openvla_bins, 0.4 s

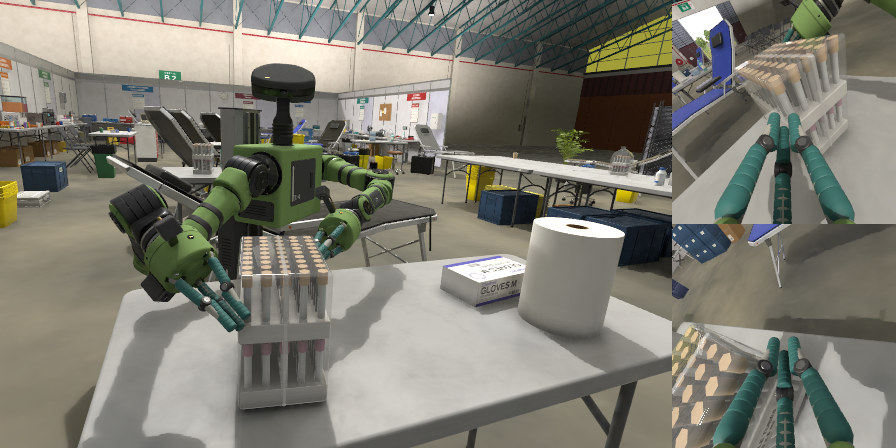R -132 124 510, 71 63 -32, -54 19 -82, 12. L -35 59 748, -35 38 -85, -93 -22 29, 12. Camera 412, 5 -97 -25

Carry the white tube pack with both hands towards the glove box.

134 124 138 128 128 128 31 125 125 125 128 128 128 31
